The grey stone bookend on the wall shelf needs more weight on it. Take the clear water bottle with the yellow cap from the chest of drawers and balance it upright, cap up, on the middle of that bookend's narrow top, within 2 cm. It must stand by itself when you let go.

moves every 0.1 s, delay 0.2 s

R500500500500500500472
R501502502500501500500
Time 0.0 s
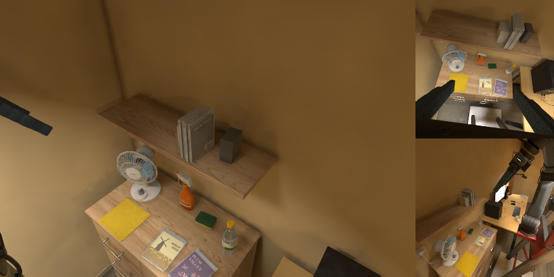C538 R394600391542582539576491436128e423587287

R503505506501502499500
R506512512502505499500
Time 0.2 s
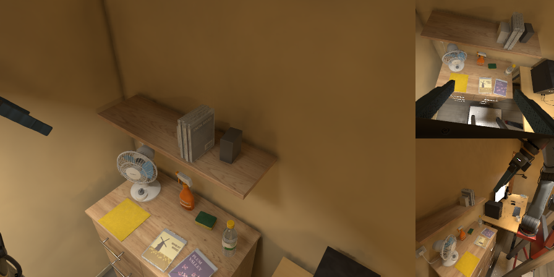C538 R395601391542582538576491435122e423587287

R510519518503508498500
R516528523503510496500
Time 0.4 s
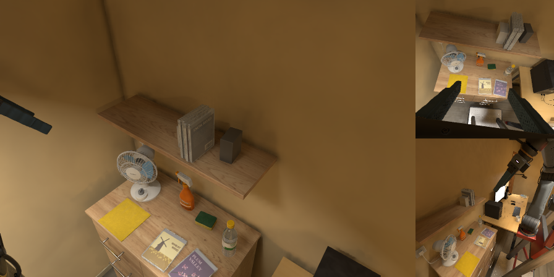C538 R396603393544581538573492433100e422587288

R522536524504511495500
R528540521506511495500
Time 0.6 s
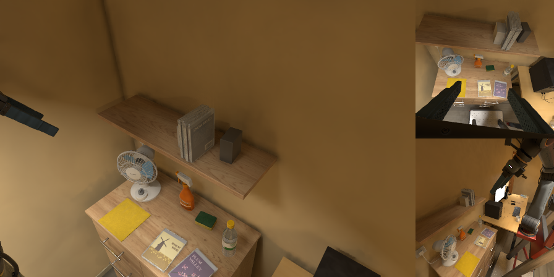C538 R399609398549579536568491427100e420587289

R531542518506510495500
R531542514505508495500
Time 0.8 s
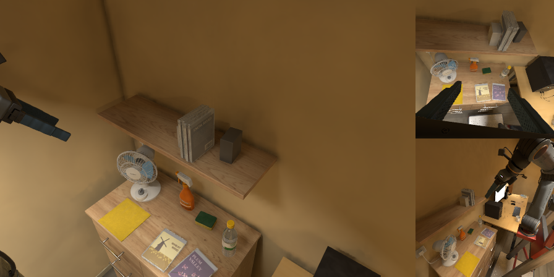C538 R405618403555576535561492421100e419586289

R532543511505507495500
R533543508505506496500
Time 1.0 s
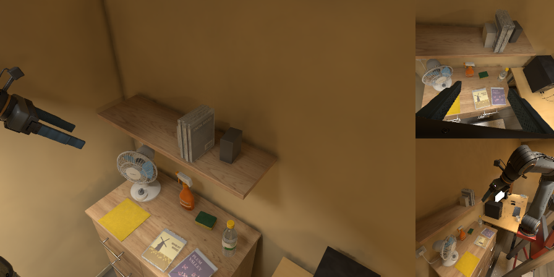C538 R412627406560573534556493417100e418586289

R533543507504505497500
R533544505504505497500
